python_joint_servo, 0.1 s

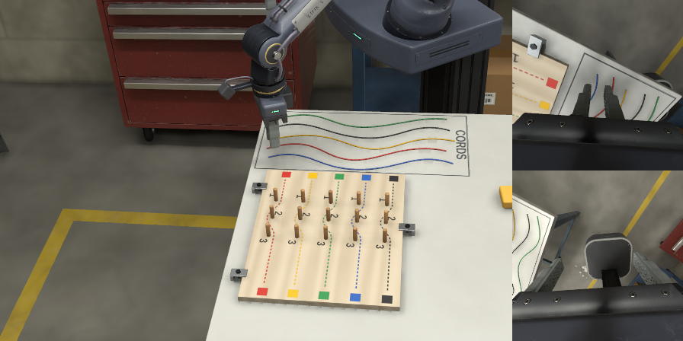R joints -49 44 -13 77 -7 72 41, 439 78 1057, 0 0 -100, 0 -100 0, 110. L joints 13 44 -4 73 -19 59 -19, 554 370 908, 0 0 -100, -21 -98 0, 20. Torso joints 534. Camera 1082 1672 1973, -27 -73 -63, -91 41 -8
right.servo_j([-0.854, 0.762, -0.223, 1.352, -0.124, 1.264, 0.724])
right.gripper.move(0.110)
left.servo_j([0.235, 0.764, -0.073, 1.280, -0.340, 1.023, -0.332])
left.gripper.move(0.020)
torso.move(0.534)

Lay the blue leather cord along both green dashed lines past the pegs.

left.servo_j([0.238, 0.772, -0.072, 1.282, -0.340, 1.007, -0.332])
